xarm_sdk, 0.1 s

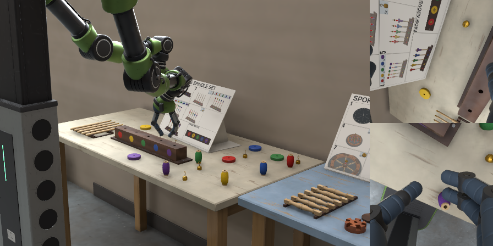R 538 50 145, 8 1 -100, 50 -87 3, 22, tips 0 -19 146, 12 19 147, -12 19 147. L 727 222 240, 48 0 -88, -88 0 -48, 126, tips 0 75 145, 12 -74 147, -12 -74 147. Base. Camera -867 -1423 740, 69 67 -26, 70 -72 0
right.set_servo_cartesian([537.6, 50.4, 145.4, 178.1, -4.1, 30.1])
right.set_gripper_position(147)
right.move_thumb(0.0, -19.5, 145.5)
right.move_index(11.5, 19.5, 146.6)
right.move_middle(-11.5, 19.5, 146.6)
left.set_servo_cartesian([727.1, 221.8, 240.4, -151.5, 0.0, -90.1])
left.set_gripper_position(850)
left.move_thumb(0.0, 75.2, 145.4)
left.move_index(11.5, -74.1, 146.5)
left.move_middle(-11.5, -74.1, 146.5)
base.move(0.0, 0.0, 0.0)

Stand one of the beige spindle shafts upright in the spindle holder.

right.set_servo_cartesian([514.7, 73.9, 139.5, 179.3, -3.1, 19.0])
right.set_gripper_position(114)
right.move_thumb(0.0, -18.5, 145.5)
right.move_index(11.5, 18.5, 146.6)
right.move_middle(-11.5, 18.5, 146.6)
left.set_servo_cartesian([727.3, 221.6, 240.4, -151.4, 0.0, -90.1])
